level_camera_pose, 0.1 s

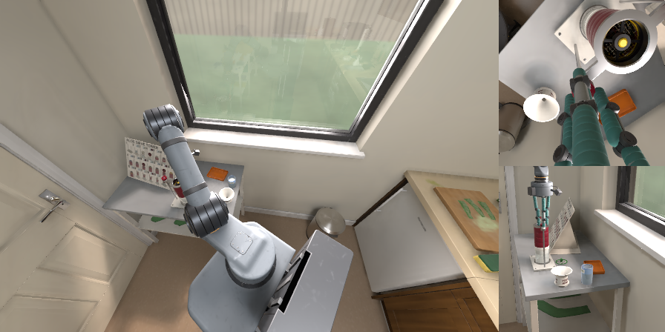R -334 738 554, 0 100 0, -99 0 15, 27. Base. Camera 990, 0 75 67, 100 0 0
R417685389500600500401500515027 B500500500

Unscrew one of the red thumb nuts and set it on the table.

R417685389500600500407500536043
